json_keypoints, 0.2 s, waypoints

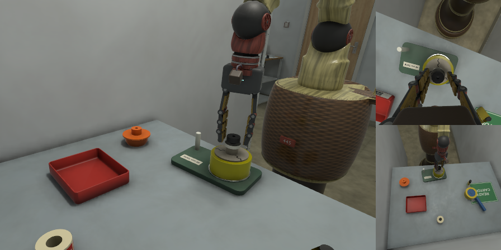R 561 14 126, 0 0 -100, -45 89 0, 51. Base. Camera 1083 379 396, -64 -67 -37, -74 67 6
{"arm": {"points": [561.8, 15.0, 246.2, 577.4, -17.2, 126.3, 545.5, 46.0, 126.1]}, "base": [0.0, 0.0, 0.000]}

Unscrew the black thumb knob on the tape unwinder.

{"arm": {"points": [562.4, 14.9, 246.5, 572.0, -5.2, 126.6, 552.3, 33.9, 126.5]}}
